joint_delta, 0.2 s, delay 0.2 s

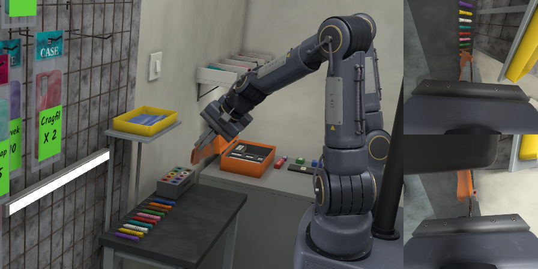R joints -35 21 -5 111 -51 33 -31, 493 -48 258, 57 9 -82, 81 6 58, 2. L joints -64 25 -38 112 -37 30 -32, 483 61 259, 58 0 -82, 81 6 58, 2. Torso joints 507. Base. Camera -66 1416 713, 36 -89 -28, -91 -40 10

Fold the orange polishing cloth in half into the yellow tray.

R424514506454467551574501 L470399446526426516487501 B500500500
